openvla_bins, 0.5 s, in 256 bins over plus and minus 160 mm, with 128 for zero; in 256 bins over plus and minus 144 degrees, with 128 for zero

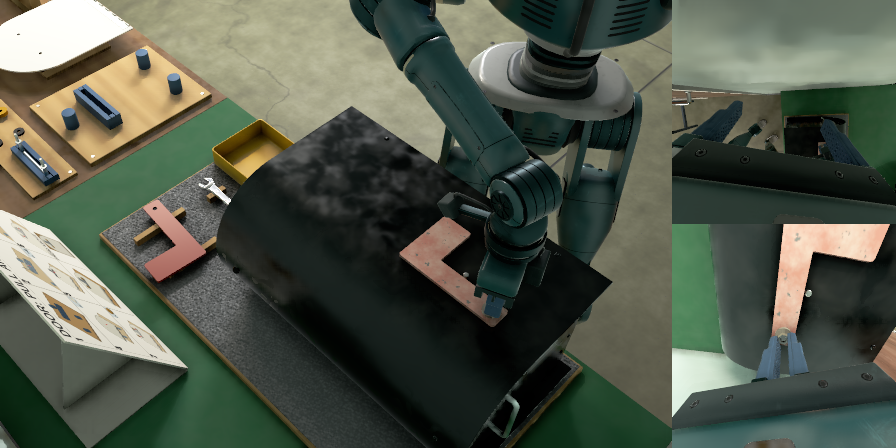R 207 101 983, 1 64 77, 41 -70 58, 12. L 427 -66 716, 27 75 60, -87 46 -19, 110. Base. Camera 1106, 0 -64 -77

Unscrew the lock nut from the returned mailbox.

128 128 128 128 95 89 0 128 128 128 128 128 128 255 128 128 128
